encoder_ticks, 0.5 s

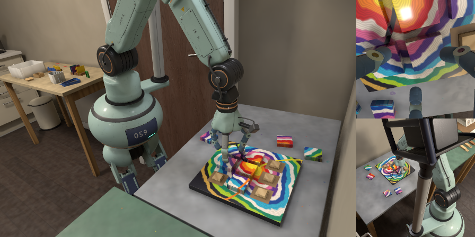R joints -13 31 111 -3 30 132, 438 110 65, 1 1 -100, -43 -90 -1, 67, tips 0 -42 147, 36 21 147, -36 21 147. Torso joints 279. Base. Camera 856 -335 525, -74 48 -48, 59 80 -11
1896,2401,3308,2013,2390,3545,67,0,-42,147,36,21,147,-36,21,147,279,0,0,2048

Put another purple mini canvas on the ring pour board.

1739,2347,3415,1961,2347,3700,67,0,-42,147,35,21,147,-36,21,147,279,0,0,2048
